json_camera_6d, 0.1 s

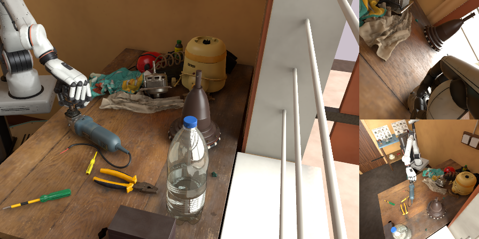R -399 -38 1251, -8 95 30, 99 11 -8, 0, tips 24 54 155, 26 79 157, 9 63 90, -14 59 81, -32 59 73. Base. Camera 1511, 3 -83 -56
{"arm": {"position": [-0.399, -0.038, 1.251], "rotation": [0.105, -0.287, 0.952, 0.991, 0.107, -0.077], "gripper": 0.000, "thumb": [0.024, 0.054, 0.155], "index": [0.026, 0.079, 0.157], "middle": [0.009, 0.063, 0.090], "ring": [-0.014, 0.059, 0.081], "little": [-0.032, 0.059, 0.073]}, "base": [0.000, 0.000, 0.000]}

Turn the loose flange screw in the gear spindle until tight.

{"arm": {"position": [-0.399, -0.037, 1.251], "rotation": [-0.109, -0.304, 0.946, 0.994, -0.025, 0.107], "gripper": 0.000, "thumb": [0.024, 0.053, 0.155], "index": [0.026, 0.080, 0.157], "middle": [0.009, 0.061, 0.100], "ring": [-0.014, 0.058, 0.086], "little": [-0.031, 0.056, 0.079]}, "base": [0.000, 0.000, 0.000]}
